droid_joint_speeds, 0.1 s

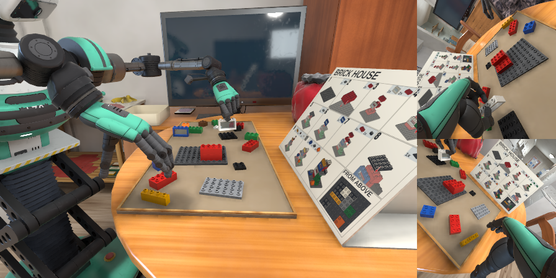R joints 107 46 -88 121 -114 65 -133, 499 -27 100, -1 0 -100, 82 57 0, 96, tips 15 -12 123, 21 106 124, 4 107 126, -13 107 122, -28 104 102. L joints 72 91 -56 103 108 -55 -52, 528 404 88, 20 15 -97, -58 82 1, 4, tips 18 -32 108, 18 -58 108, 7 -45 62, -10 -42 56, -22 -41 51. Torso joints 136. Base. Camera 778 -288 287, -40 85 -34, 91 42 -3

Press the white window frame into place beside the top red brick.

[0.00, 0.00, 0.00, 0.00, 0.00, 0.00, 0.00, 0.00, 0.000, 0.000, 0.000, 0.000, 0.000, 0.000, 0.000, 0.000, 0.000, 0.000, 0.000, 0.000, 0.000, 0.000, 0.000, -0.03, -0.22, 0.06, 0.36, -0.21, 0.04, 0.29, 1.00, 0.000, 0.000, 0.000, 0.000, 0.000, 0.000, 0.000, 0.000, 0.000, 0.000, 0.000, 0.000, 0.000, 0.000, 0.000, 0.000, 0.000, 0.000, 0.00]
